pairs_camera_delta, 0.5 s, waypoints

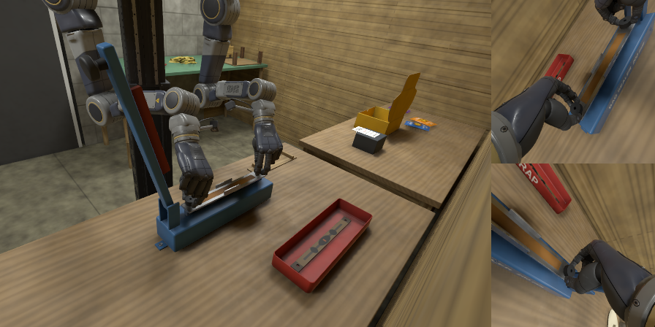R -135 89 668, -32 90 28, 69 43 -58, 11, tips 15 28 124, 15 63 125, 7 45 63, -10 43 56, -22 42 50. L 41 17 830, -10 86 50, -24 -51 83, 18, tips 13 -26 124, 24 -60 126, 6 -59 125, -10 -43 56, -22 -42 51. Base. Camera 1325, 10 -86 -50

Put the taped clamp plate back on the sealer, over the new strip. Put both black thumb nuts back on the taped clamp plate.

R: position x=+0 y=+2 z=-3 rotation rx=-6.7 ry=+49.8 rz=+29.3 grip=-11 thumb thumb_x=+3 thumb_y=+21 thumb_z=-7 index index_x=+3 index_y=-17 index_z=-5 middle middle_x=+0 middle_y=+0 middle_z=+0 ring ring_x=+0 ring_y=+0 ring_z=+0 little little_x=+0 little_y=+0 little_z=+0 | L: position x=+0 y=+1 z=-1 rotation rx=-6.5 ry=+49.8 rz=+28.9 grip=-15 thumb thumb_x=+3 thumb_y=-23 thumb_z=-7 index index_x=-3 index_y=+15 index_z=-6 middle middle_x=+0 middle_y=+9 middle_z=-5 ring ring_x=+0 ring_y=+0 ring_z=+0 little little_x=+0 little_y=+0 little_z=+0 | base forward=+0 left=+0 turn_left=+0.0
